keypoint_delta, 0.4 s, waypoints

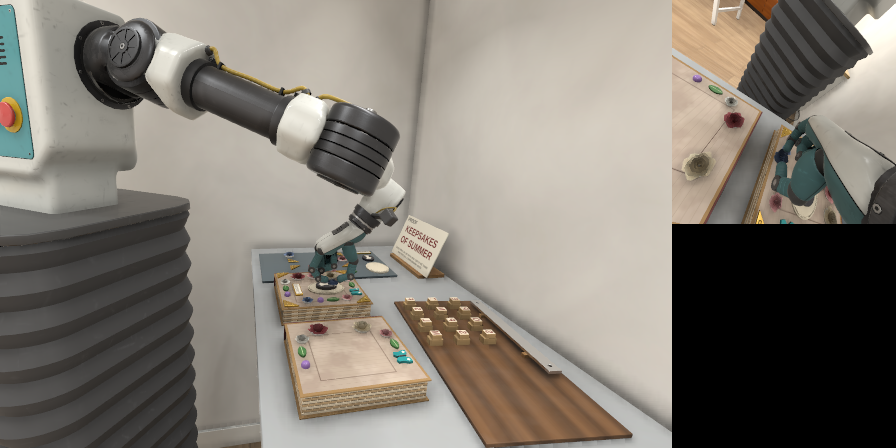R 8 301 719, -1 100 0, -99 0 -16, 8, tips 18 30 107, 18 62 108, 7 45 63, -10 43 56, -22 42 51. Base. Camera 398, 1 23 97, 100 -5 0

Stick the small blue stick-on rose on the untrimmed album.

R500502502494499500511499503t500506497i501493496m500500500r500500500l501500500 B479488450
